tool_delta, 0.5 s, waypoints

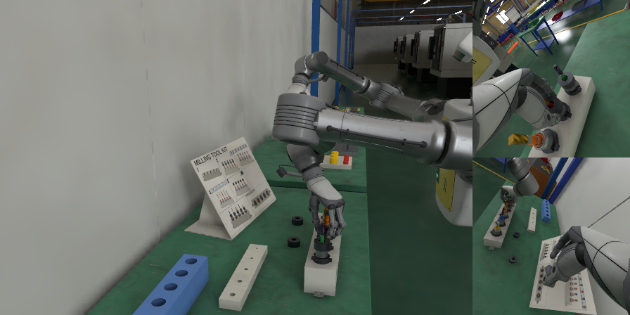R 213 272 1548, 0 100 0, -65 0 -76, 8, tips 17 34 123, 18 68 124, 7 47 80, -11 43 71. L 236 498 1075, 0 100 1, -59 -1 81, 34, tips 14 -26 134, 26 -75 135, 7 -76 135, -11 -44 65. Base. Camera 627, -1 25 97, 100 2 0

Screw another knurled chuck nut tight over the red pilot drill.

R500501500500500500501t500500500i499500500m500500500r500500500 L499500500501501465505t500503500i500497500m500498500r500500502 B500500500
